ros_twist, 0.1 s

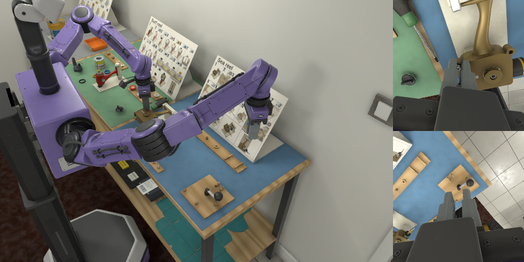R 541 -467 330, 0 0 -100, -42 -91 0, 15. L 415 98 115, 0 0 -100, -35 -94 0, 8. Base. Camera -10 -1050 1043, 38 64 -67, 86 -51 0

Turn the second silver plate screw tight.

right_twist: {linear: {x: 0.000, y: 0.000, z: 0.000}, angular: {x: 0.00, y: 0.00, z: 0.00}}
right_gripper: {position: 0.015}
left_twist: {linear: {x: 0.000, y: 0.000, z: 0.000}, angular: {x: 0.00, y: 0.00, z: -2.23}}
left_gripper: {position: 0.000}
cmd_vel: {linear: {x: 0.000, y: 0.000}, angular: {z: 0.00}}
